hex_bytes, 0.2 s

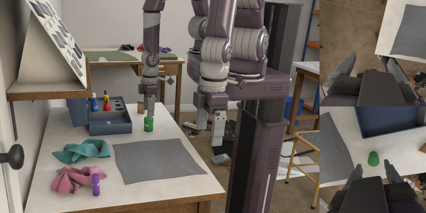R -32 477 1245, -1 100 0, -23 0 97, 65. L 143 352 762, 0 100 0, -24 0 97, 94. Base. Camera 574, 1 35 94, 100 -3 0

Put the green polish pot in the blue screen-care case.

7F380D86E800800800561800800800800800800000800800800
